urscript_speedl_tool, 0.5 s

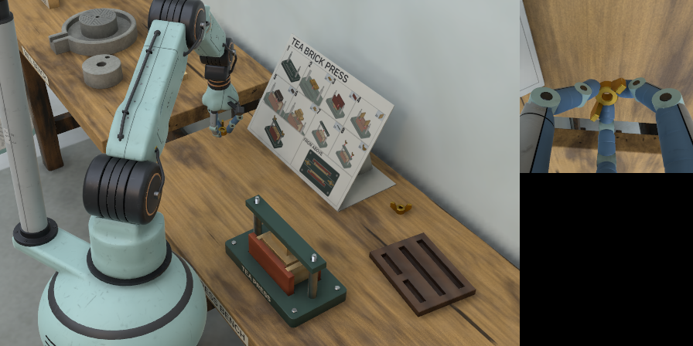R -114 1199 1650, 1 100 5, -99 2 -11, 17, tips 0 -16 147, 14 10 146, -14 8 146. Base. Camera 2060, -1 63 77, 100 1 0

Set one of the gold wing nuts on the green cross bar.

speedl(in_tool([0.240, -0.038, -0.133, 0.21, -0.38, -0.13]), a=5)
rq_move(229)
set_thumb([0.000, 0.000, 0.000])
set_index([0.001, -0.003, 0.002])
set_middle([0.000, 0.000, 0.000])
set_base([0.000, 0.000, 0.000])
